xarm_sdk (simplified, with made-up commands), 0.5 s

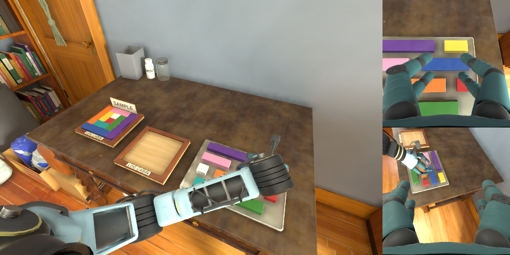R 535 -285 344, 32 73 -60, 94 -30 14, 112, tips 19 -66 131, 19 66 131, -19 66 131, -19 -66 131. L 535 -19 106, 69 -2 -73, 0 -100 2, 44, tips 19 30 131, 19 -30 131, -19 -30 131, -19 30 131. Base. Camera 129 34 582, 66 33 -67, 44 -90 0
right.set_servo_cartesian([534.9, -284.9, 343.8, 167.1, -51.7, 82.5])
right.set_gripper_position(850)
right.move_thumb(18.6, -65.9, 131.2)
right.move_index(18.6, 65.7, 131.2)
right.move_middle(-18.6, 65.7, 131.2)
right.move_ring(-18.6, -65.7, 131.2)
left.set_servo_cartesian([535.1, -18.7, 105.9, 178.3, -43.5, 1.2])
left.set_gripper_position(335)
left.move_thumb(18.6, 30.2, 131.1)
left.move_index(18.6, -30.1, 131.3)
left.move_middle(-18.6, -30.1, 131.3)
left.move_ring(-18.6, 30.1, 131.3)
base.move(0.0, 0.0, 0.0)

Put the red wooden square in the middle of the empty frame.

right.set_servo_cartesian([535.0, -284.7, 343.8, 167.0, -51.7, 82.6])
left.set_servo_cartesian([514.6, -63.7, 116.5, 180.2, -46.2, 1.3])
left.set_gripper_position(337)
left.move_thumb(18.6, 30.4, 130.3)
left.move_index(18.6, -30.5, 131.4)
left.move_middle(-18.6, -30.5, 131.4)
left.move_ring(-18.6, 30.5, 131.4)
base.move(-0.1, 0.1, 0.0)
